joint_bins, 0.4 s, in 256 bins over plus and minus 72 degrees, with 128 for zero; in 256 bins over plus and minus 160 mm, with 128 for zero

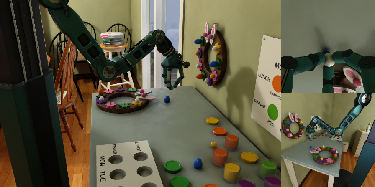R joints -48 24 98 -12 -83 -164, 421 342 101, 1 1 -100, -87 -49 -1, 14, tips 0 -14 151, 15 8 151, -12 7 152. Torso joints 735. Base. Camera 713 -779 521, -35 86 -37, 93 36 -2

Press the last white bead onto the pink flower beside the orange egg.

110 112 154 130 119 124 34 128 128 128 128 128 128 128 128 128 128 128 128 128
